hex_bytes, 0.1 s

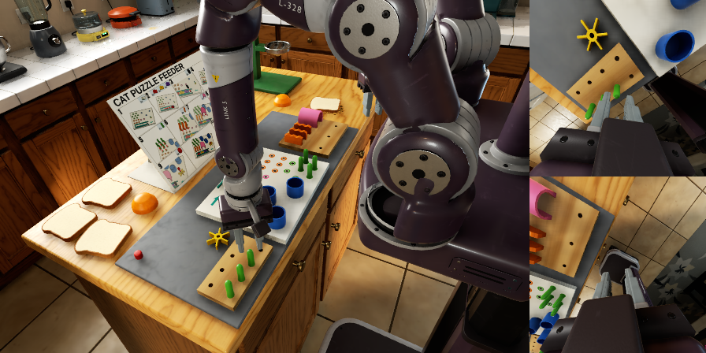R 294 506 911, 1 100 0, 98 -1 18, 27. L -63 547 457, -1 100 0, 98 1 19, 27. Base. Camera 640, -4 63 77, 100 6 0

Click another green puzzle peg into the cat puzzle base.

7FC7FA800800800800B6B7F77F5803800800800B6B800800800
